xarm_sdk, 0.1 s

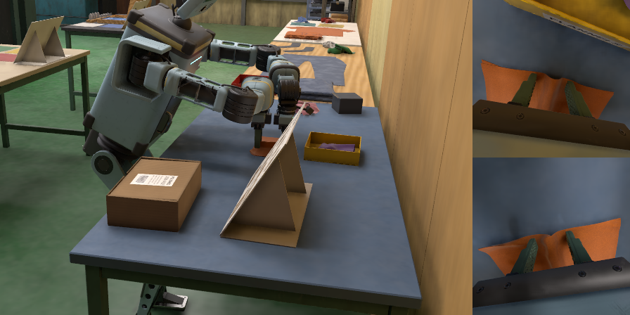R 404 -3 14, 1 0 -100, -4 100 0, 51. L 503 0 15, 0 0 -100, 3 -100 0, 51. Base. Camera 646 -1947 662, -15 93 -34, 98 18 3
right.set_servo_cartesian([404.0, -2.9, 14.0, -179.7, 0.6, -177.9])
right.set_gripper_position(391)
left.set_servo_cartesian([503.1, 0.2, 14.5, 179.9, -0.1, 1.7])
left.set_gripper_position(392)
base.move(0.0, 0.0, 0.0)

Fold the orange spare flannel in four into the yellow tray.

right.set_servo_cartesian([404.1, -2.9, 12.0, -179.7, 0.6, -177.9])
right.set_gripper_position(334)
left.set_servo_cartesian([503.2, 0.2, 11.5, 179.9, 0.4, 1.7])
left.set_gripper_position(335)
